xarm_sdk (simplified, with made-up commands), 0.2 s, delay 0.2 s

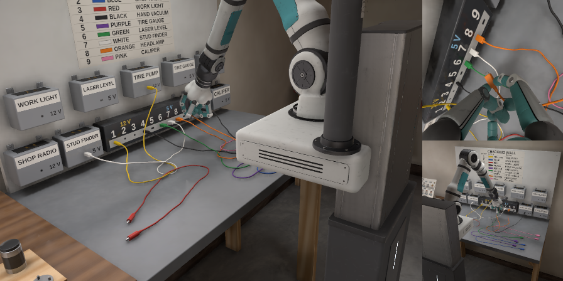R 628 -134 133, 54 -7 -84, -75 42 -52, 39, tips 0 28 100, 13 -2 145, 16 22 109, -16 22 108, -12 -1 146. Base. Camera -287 829 526, 60 -71 -36, -77 -63 -5
arm.set_servo_cartesian([627.9, -133.7, 132.7, -148.3, 9.8, -113.1])
arm.set_gripper_position(208)
arm.move_thumb(0.0, 28.2, 99.6)
arm.move_index(12.5, -1.6, 145.5)
arm.move_middle(16.0, 21.7, 108.6)
arm.move_ring(-16.1, 21.7, 108.3)
arm.move_little(-12.5, -1.2, 145.8)
base.move(0.0, 0.0, 0.0)

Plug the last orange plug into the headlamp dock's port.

arm.set_servo_cartesian([625.6, -168.1, 150.7, -147.0, 10.6, -111.4])
arm.set_gripper_position(209)
arm.move_thumb(0.0, 28.2, 100.2)
arm.move_index(-0.2, -0.6, 138.6)
arm.move_middle(16.0, 21.8, 108.7)
arm.move_ring(-16.1, 21.8, 108.3)
arm.move_little(0.3, 0.1, 138.9)
base.move(0.0, -0.1, 0.0)
